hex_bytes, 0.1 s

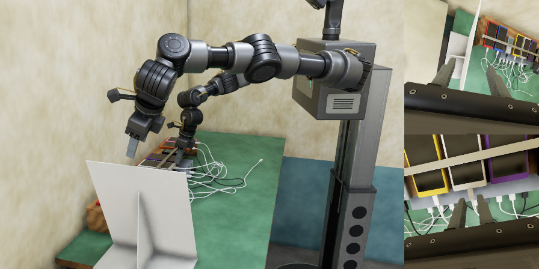R -106 589 1364, -30 95 7, 24 0 97, 22. L -170 310 812, -33 87 36, 27 -28 92, 60. Base. Camera 732, 0 33 94, 100 0 0

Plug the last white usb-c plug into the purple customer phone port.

76D88779B8997FB62FC4180080080080080080074A800800800
